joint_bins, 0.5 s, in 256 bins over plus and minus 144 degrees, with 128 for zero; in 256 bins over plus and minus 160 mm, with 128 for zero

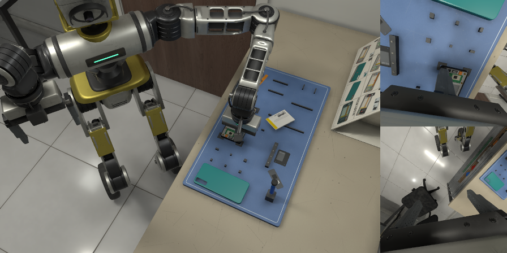R joints 155 36 -120 95 -41 101 -131, 359 -183 381, 0 0 -100, 0 100 0, 110. L joints 86 71 -95 115 -95 83 -6, 383 316 37, -1 1 -100, -76 -65 0, 0. Torso joints 344. Base. Camera 910 -45 1059, -52 19 -83, 40 92 -4

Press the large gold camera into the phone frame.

128 128 128 128 128 128 128 255 127 128 128 128 127 127 128 1 128 128 128 128
